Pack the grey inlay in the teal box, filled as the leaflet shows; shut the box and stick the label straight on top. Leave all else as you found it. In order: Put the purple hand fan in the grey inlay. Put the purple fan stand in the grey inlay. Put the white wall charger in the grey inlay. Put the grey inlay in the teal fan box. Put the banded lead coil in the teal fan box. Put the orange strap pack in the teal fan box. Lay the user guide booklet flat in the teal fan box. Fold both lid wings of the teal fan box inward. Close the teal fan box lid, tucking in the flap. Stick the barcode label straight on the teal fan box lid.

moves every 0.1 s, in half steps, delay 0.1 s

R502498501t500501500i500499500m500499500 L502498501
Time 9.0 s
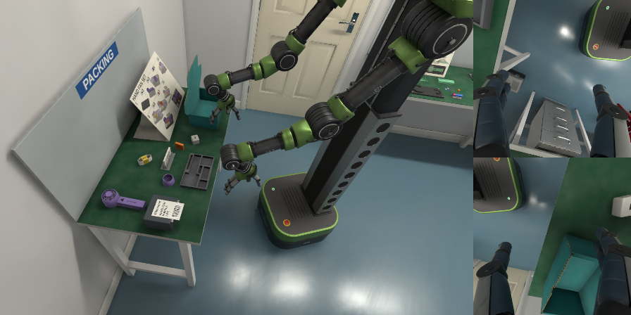C552 R505746509500600500403500474126t500425646i512574647m488574647e566658523 L528746405500600500597500526126t500575645i512426647m488426647e588655417

R501498503500498500500t500509500i500491500m500491500 L502494501500500504500
R498498503499494502500t500512500i500488500m500488500 L502488501498500508500
R492500507499486506500t500511500i500489500m500489500 L504476500496500519500
R482500511498478508500t500510499i500490499m500490499 L509460501494500531500
R475500515497470510500t500511500i500489500m500489500 L511444502492500546500
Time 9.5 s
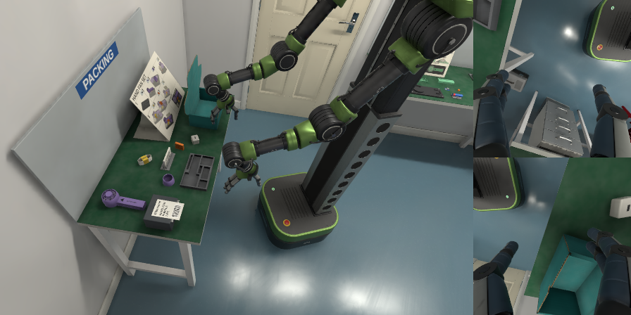C552 R503747510498600499405498468104t500439646i512560647m488560647e566659523 L527743405491600498596509526126t500575645i512426647m488426647e597660418

R468496516496464511500t500511500i500489500m500489500 L511430502490500557500
R471488506497458512500t500512500i500488500m500488500 L511422502488500565500
R475478490498456511500t500511500i500489500m500489500 L511418502487500566500
R482468476500454507500t500511500i500489500m500489500 L508422502486500564500
R485460470501454503500t500511500i500489500m500489500 L506430501487500557500
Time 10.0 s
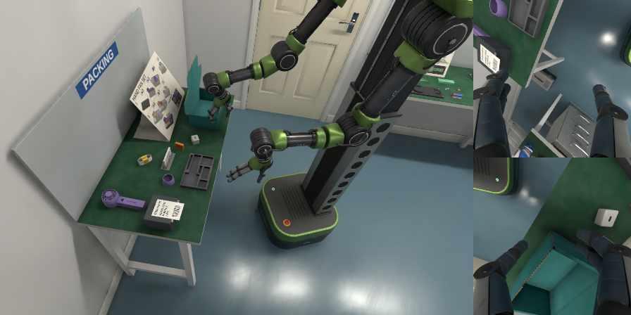C552 R497744510491600495420490441070t500456646i512543647m488543647e567659523 L528727405449586490583552523126t500575645i512426647m488426647e627669425

R481454473503456499500t500506500i500495500m500495500 L504444500490500545500
R476452481504456498500i500497500m500497500 L504460500494500534500
R465450493506456497500t500505499i500496499m500496499 L502476501497500521500
R457448503507454495500t500513497i500490498m500490498
R450448510508458493500t500504500i500497500m500497500
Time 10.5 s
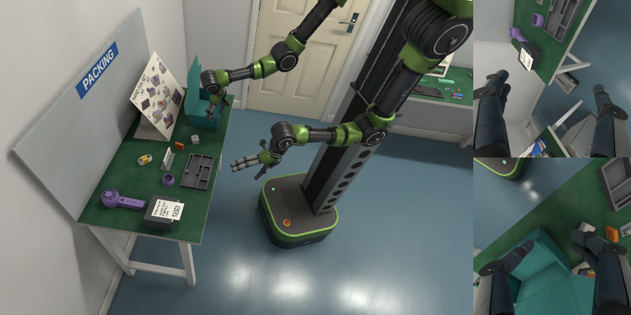C552 R490734507495600496443494418051t500466645i512534646m488534646e564656519 L528719405431571487568570520126t500575645i512426647m488426647e639670427

R450450515507462492500t500498501i500501501m500501501
R457458514507470492500i500504501m500504501
R468470511505478496500
R483482506504488498500
hold
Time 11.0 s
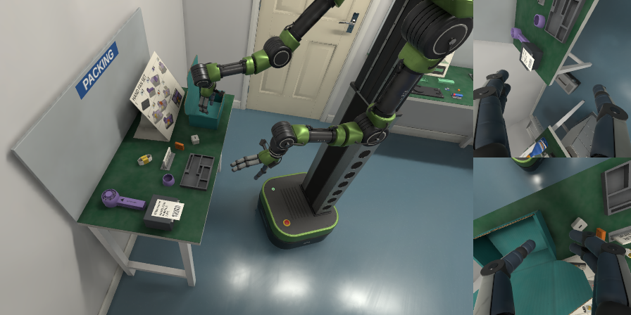C552 R482726510500600499462500408053t500465646i512535647m488535647e556651518 L528719405430571487568571520126t500575645i512426647m488426647e640670427

R499494502502498501500
hold
hold
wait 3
R504496500 L504498500
hold
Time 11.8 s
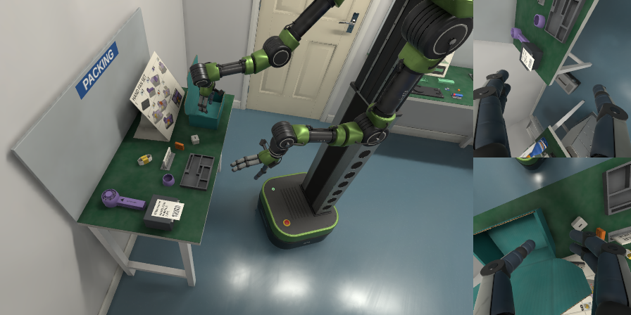C552 R481726510500600500463500407053t500464646i512535647m488535647e556651517 L528719405430571487568571520126t500575645i512426647m488426647e640670427

hold
hold
hold
B502501500
B506504500
L500500500 B512507500
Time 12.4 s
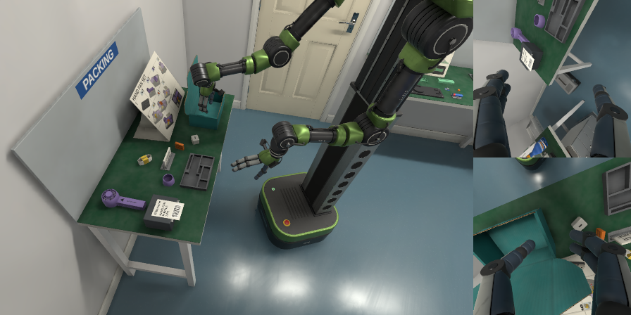C552 R481725509500600500463500407053t500464646i512535647m488535647e555651517 L528719405430571487568571520126t500575645i512426647m488426647e639670426

B519511500
B526515500
B531518501
B536521501
B541524501
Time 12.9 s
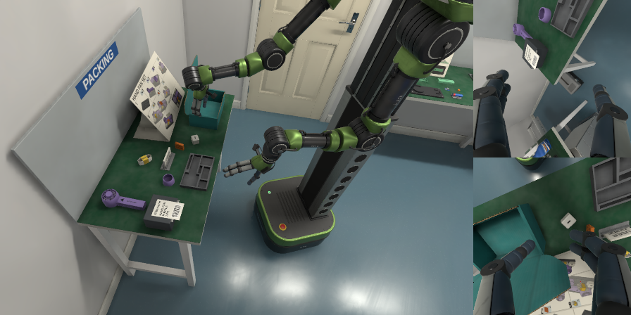C552 R471725499500600500463500407053t500464646i512535647m488535647e543651505 L517719395430571486568571520126t500575645i512426647m488426647e627670415

B546526500
B549528500
B552530501
B554532501
B556533501
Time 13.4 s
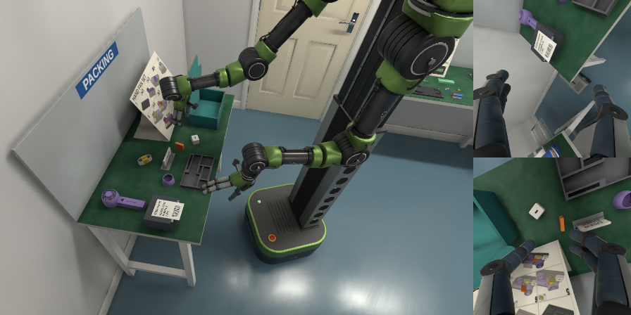C552 R450725478500600500463500407053t500464646i512535647m488535647e522651483 L497719374430571486568571520126t500575645i512426647m488426647e606670393

B557533500
B558533501
B557533501
B556532501
B554531500
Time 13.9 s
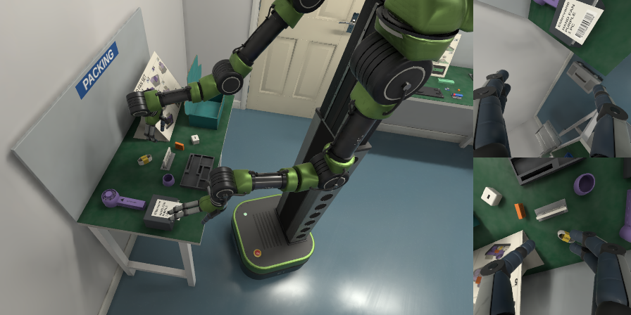C552 R425726452500600500463500407053t500464646i512535647m488535647e497651458 L472719348431571486568571521126t500575645i512426647m488426647e582670368

B551530500
B548528501
B544525501
R505498503 B539522501
B534520500
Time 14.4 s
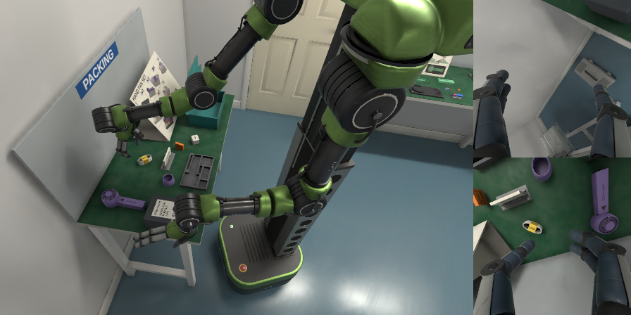C552 R404726430500600500463500407053t500464646i512535647m488535647e478651438 L451719326431571486568571521126t500575645i512426647m488426647e562670348

B529517500
B523514500
B517510500
B511506500
hold
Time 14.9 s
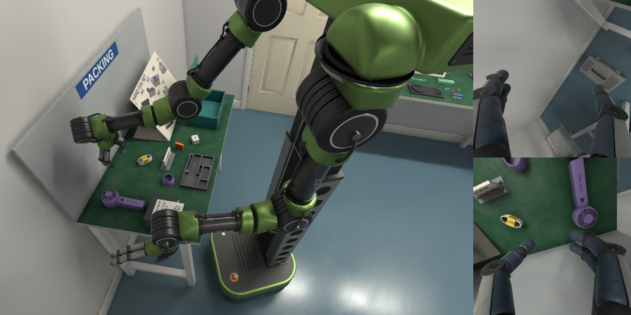C552 R394726420500600500463500407053t500464646i512535647m488535647e469652428 L441719316431571486568571521126t500575645i512426647m488426647e553670339

hold
hold
R502502504 L502502504
R500512500e492508498 L498514499e494514499
R499528497e494526499 L498530496e494530499
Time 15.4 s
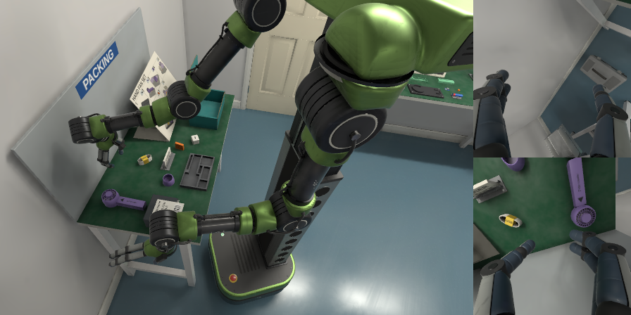C552 R394726420500600500463500407053t500464646i512535647m488535647e468651428 L441719316430570486568571521126t500575645i512426647m488426647e552671339

R499544497e497542498 L499546497e496546500
R501558498e495548497 L503558499e498552499
R502562501e494548499 L503562502e498554499
R503558502e494550499 L505558503e498554499
R503552502e496550500 L503552502e498554499
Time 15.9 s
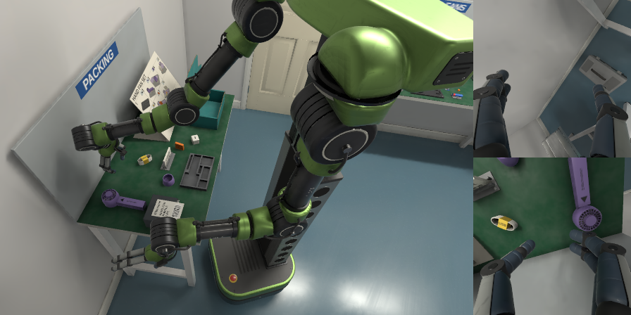C552 R393737420500600500464500407053t500464646i512535647m488535647e468662428 L441730316431571486568571521126t500575645i512426647m488426647e552681339

R503552502e497550498 L502552501e496554500
R502550501e497550498 L500552500e496552500
R502550501e497550498 L500552500e496552500
R502550501e497550498 L502550501e498552499
R503548499e497550498 L502548501e498552499
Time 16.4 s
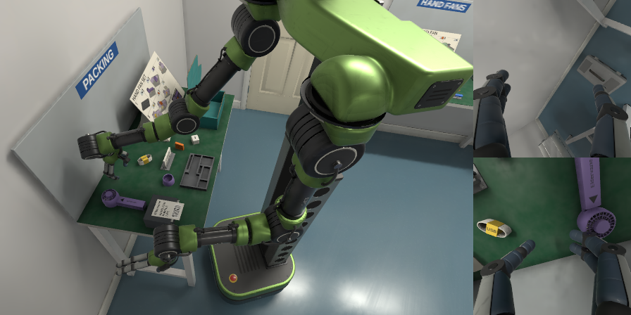C552 R393748420500600500463500407053t500464646i512535647m488535647e468673428 L441742316431571486568571521126t500575645i512426647m488426647e552692339

R503544499e498550499 L504544500e498552499
R503534499e500550500 L503534499e496550500
hold
hold
hold
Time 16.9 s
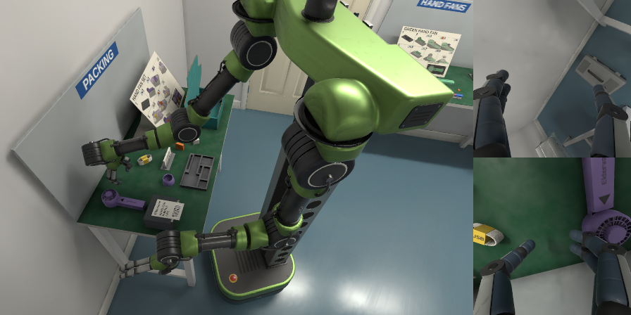C552 R393756420500600500463500407053t500464646i512535647m488535647e468682428 L441749316431571486568571521126t500575645i512426647m488426647e552701339

L502500501
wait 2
R500496500
R501492498499498502500
R499486495499496502500
R501480491500492504500
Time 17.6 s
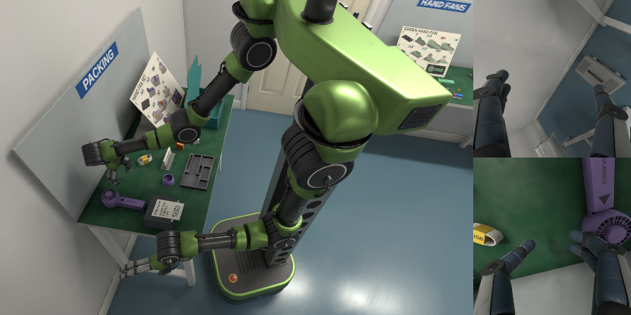C552 R393755419500600500464500407053t500464646i512535647m488535647e468682428 L441749316431571486568571521126t500575645i512426647m488426647e552701339

R508476479499490506500
R518476464499486509500
R532482445497484510500
R540490426497482510500
R538502414498484503500
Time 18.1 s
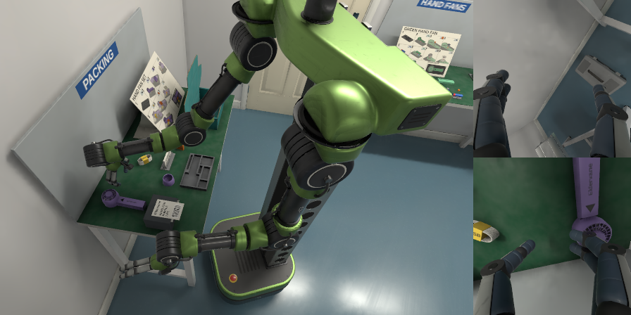C552 R396751412494600499473497404053t500464646i512535647m488535647e476687426 L441749316431571486568571521126t500575645i512426647m488426647e552701339

R530510409502484497500
R518514418503486490500
R509514433504490489500
R506516457503494490500
R504516477
